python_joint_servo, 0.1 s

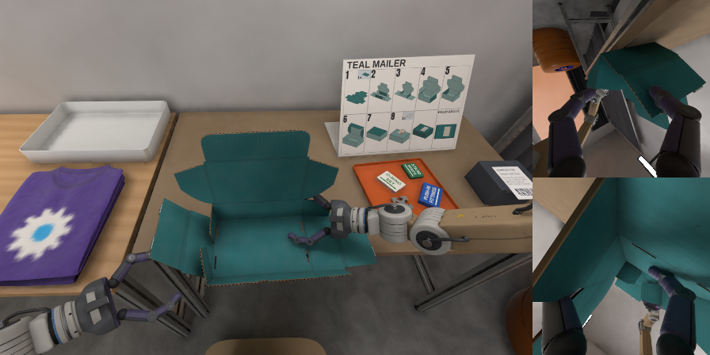R joints 64 36 -122 80 22 17 -58, 437 -82 39, 32 87 -38, -85 8 -52, 81, tips 0 -49 146, 0 49 146. L joints 13 72 -84 117 25 16 -71, 275 200 83, 54 -80 -27, 84 47 27, 80, tips 0 50 146, 0 -46 147. Torso joints 533. Base. Head -1 49. Camera 95 -1 599, 65 -1 -76, -2 -100 0
right.servo_j([1.113, 0.621, -2.132, 1.393, 0.377, 0.301, -1.016])
right.gripper.move(0.081)
right.move_thumb(0.000, -0.049, 0.146)
right.move_index(0.000, 0.049, 0.146)
left.servo_j([0.226, 1.260, -1.463, 2.037, 0.430, 0.284, -1.238])
left.gripper.move(0.080)
left.move_thumb(0.000, 0.050, 0.146)
left.move_index(0.000, -0.046, 0.147)
torso.move(0.533)
base.move(0.000, 0.000, 0.000)
head.move(-0.022, 0.861)

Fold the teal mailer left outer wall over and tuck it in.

right.servo_j([1.100, 0.615, -2.142, 1.390, 0.385, 0.273, -1.050])
right.gripper.move(0.095)
right.move_thumb(0.000, -0.049, 0.145)
right.move_index(0.000, 0.063, 0.145)
left.servo_j([0.257, 1.203, -1.467, 1.978, 0.404, 0.374, -1.449])
left.gripper.move(0.087)
left.move_thumb(0.000, 0.054, 0.146)
left.move_index(0.000, -0.052, 0.147)
